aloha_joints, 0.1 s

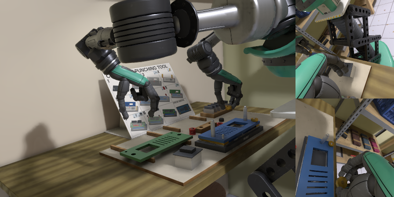R joints 99 11 -108 107 109 -104 -148, 287 -36 951, 0 0 -100, -45 -89 0, 18, tips 15 30 124, 24 63 126, 7 63 125, -10 43 56, -22 42 51. L joints 68 79 -67 103 121 -100 -104, 341 330 1002, -1 0 -100, 64 77 0, 53, tips 15 -13 124, 24 -81 125, 6 -81 125, -10 -40 66, -21 -39 60. Torso joints 305. Base. Camera -220 815 1178, 72 -67 -18, -69 -72 -9
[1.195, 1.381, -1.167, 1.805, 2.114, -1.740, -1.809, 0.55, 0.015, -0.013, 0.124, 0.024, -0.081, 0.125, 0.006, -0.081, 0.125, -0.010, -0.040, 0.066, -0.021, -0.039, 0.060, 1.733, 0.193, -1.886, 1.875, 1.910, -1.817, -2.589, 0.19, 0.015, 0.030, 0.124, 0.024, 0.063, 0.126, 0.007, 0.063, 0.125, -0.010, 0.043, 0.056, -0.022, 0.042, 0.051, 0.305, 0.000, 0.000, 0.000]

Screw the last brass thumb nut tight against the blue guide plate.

[1.192, 1.380, -1.169, 1.803, 2.112, -1.737, -1.812, 0.55, 0.015, -0.014, 0.124, 0.024, -0.081, 0.125, 0.006, -0.081, 0.125, -0.010, -0.040, 0.065, -0.021, -0.039, 0.059, 1.702, 0.013, -1.881, 1.779, 1.867, -1.835, -2.663, 0.04, 0.016, 0.043, 0.120, 0.023, 0.056, 0.124, 0.006, 0.058, 0.123, -0.010, 0.044, 0.056, -0.021, 0.041, 0.051, 0.307, 0.000, 0.000, 0.000]
